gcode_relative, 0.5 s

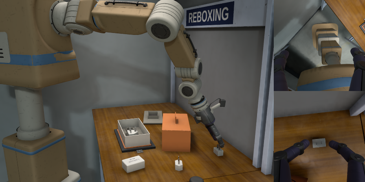R 246 -698 54, 25 -39 -89, -84 -54 -1, 40, tips 0 -29 146, 0 28 146. L 265 100 424, 0 0 -100, 0 -100 0, 126, tips 0 75 146, 0 -74 147. Base. Camera -648 -860 459, 85 47 -24, 48 -88 -2

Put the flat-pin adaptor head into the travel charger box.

T1 G91 G1 X1.6 Y-0.5 Z9.4 A11.1 B6.4 C-37.6 S38.0
T1 M100 (thumb) 0.0 0.8 1.0
T1 M100 (index) 0.0 0.5 0.2
T2 G91 G1 X0.9 Y0.0 Z-0.2
